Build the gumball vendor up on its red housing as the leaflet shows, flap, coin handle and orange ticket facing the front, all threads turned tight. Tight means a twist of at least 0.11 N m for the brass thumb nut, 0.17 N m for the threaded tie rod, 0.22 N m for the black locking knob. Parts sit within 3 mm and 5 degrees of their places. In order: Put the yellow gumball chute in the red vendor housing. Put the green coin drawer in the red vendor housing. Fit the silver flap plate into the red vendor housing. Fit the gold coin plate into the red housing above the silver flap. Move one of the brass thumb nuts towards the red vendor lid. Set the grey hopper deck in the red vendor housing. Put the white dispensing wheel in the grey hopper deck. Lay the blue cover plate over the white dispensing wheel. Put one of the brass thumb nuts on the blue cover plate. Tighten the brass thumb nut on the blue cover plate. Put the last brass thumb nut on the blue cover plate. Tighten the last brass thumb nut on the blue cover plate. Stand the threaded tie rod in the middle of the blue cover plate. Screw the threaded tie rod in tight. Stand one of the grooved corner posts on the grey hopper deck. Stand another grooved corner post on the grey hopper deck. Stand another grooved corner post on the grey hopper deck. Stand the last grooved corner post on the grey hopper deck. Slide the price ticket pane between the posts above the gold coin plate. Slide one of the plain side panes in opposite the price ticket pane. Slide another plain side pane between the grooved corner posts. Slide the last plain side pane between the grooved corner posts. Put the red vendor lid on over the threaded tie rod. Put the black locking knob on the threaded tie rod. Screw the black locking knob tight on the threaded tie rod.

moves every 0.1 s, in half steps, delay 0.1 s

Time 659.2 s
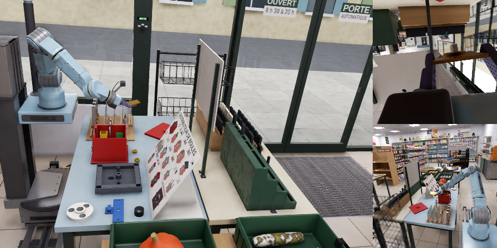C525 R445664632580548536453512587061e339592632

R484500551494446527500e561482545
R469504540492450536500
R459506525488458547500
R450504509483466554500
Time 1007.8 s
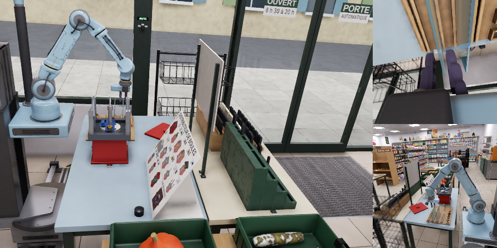C525 R427680685497600498402497483016e371571679

R499526498
R499538498
R497540500
R497530500
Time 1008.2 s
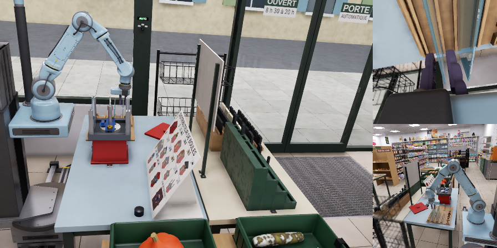C525 R427687684497600498402497482016e376574680

R496516501
R497506500
R497502500
hold
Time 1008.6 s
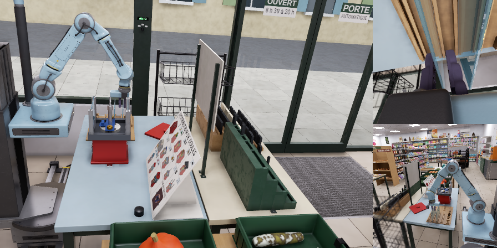C525 R426689684497600498402497482016e377575681

R500500500500500500484
hold
hold
hold
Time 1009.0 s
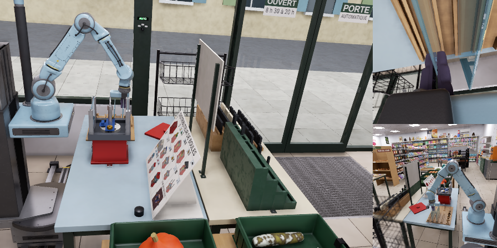C525 R426689684497600498402497482003e377575681

hold
hold
R500482500
R500460500
R500432500
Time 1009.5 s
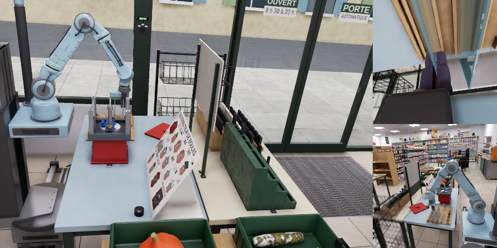C525 R426687684497600498402496482003e374573680

R501410502
R500398500
R500394500
R500394500
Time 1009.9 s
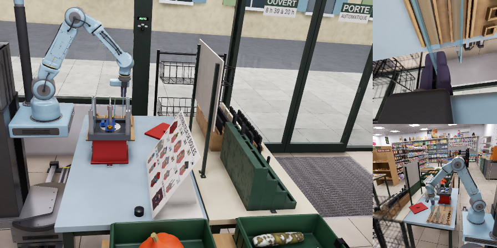C525 R426667684497600498402497482003e361566676

R500392497
R501392486501496502500
R502398475501490502500
R502408453500480500500
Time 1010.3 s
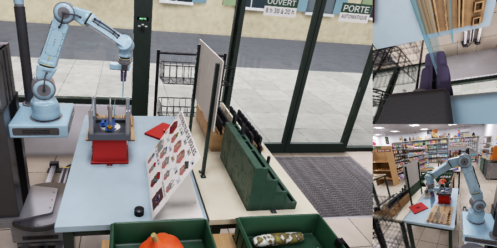C525 R426643682497600499402497480003e352562672

R502420435500474500500
R504440417502468499500
R506460410502464499500
R505472408500464500500
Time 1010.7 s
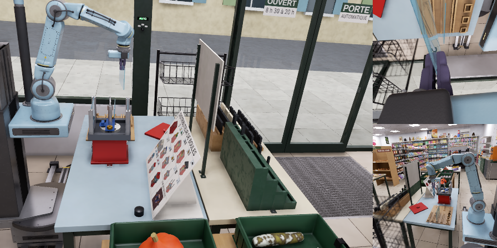C525 R427628667498600499409497460003e348561666

R504476407500462500500
R503478410500462500500
R504478407499462498500
R504480407500464497500
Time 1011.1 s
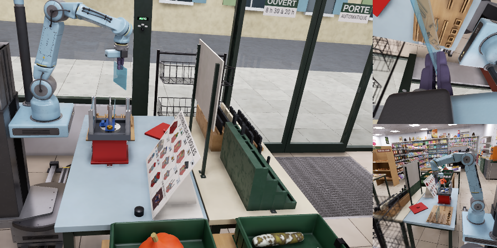C525 R427622647498600498423497436003e349561662

R504478407502464499500
R503478410500464500500
R505478408500462500500
R502478408500462500500
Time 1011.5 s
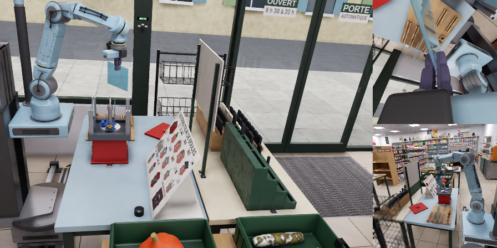C525 R428618627499600498444498417003e354563657

R504478407502464499500
R504478407500464497500
R504478407500462497500
R503478410500462500500
